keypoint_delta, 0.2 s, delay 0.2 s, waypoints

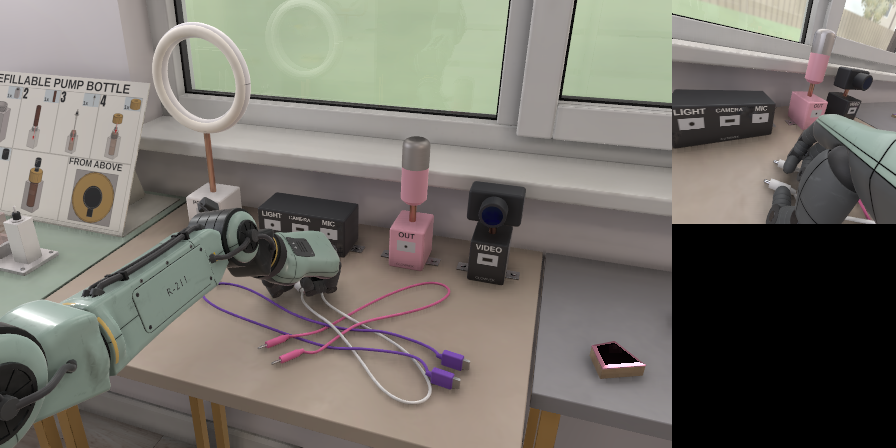R -63 504 800, -10 88 46, 88 -14 45, 9, tips 22 36 128, 24 77 130, 8 52 90, -13 48 80. Base. Camera 514, 0 44 90, 100 1 0

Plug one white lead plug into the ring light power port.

R500507500496501498504500502t500500500i499500500m500500499r499500500
